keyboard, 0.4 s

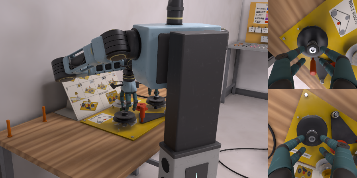R 121 498 1533, 0 100 0, -12 0 -99, 38, tips 19 -27 131, 19 27 131, -19 26 131, -19 -27 131. L -16 498 1292, 0 100 0, -35 0 94, 38, tips 19 27 131, 19 -27 131, -19 -27 131, -19 27 131. Base. Camera 608, 1 30 95, 100 -2 0

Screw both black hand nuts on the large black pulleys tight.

R> d6 s13 q43 x10 thumb 0 5 0 index 0 -5 0 middle 0 -4 0 ring 0 5 0 L> a12 w8 q43 x9 thumb -1 -4 0 index 0 5 0 middle 0 5 0 ring 0 -4 0
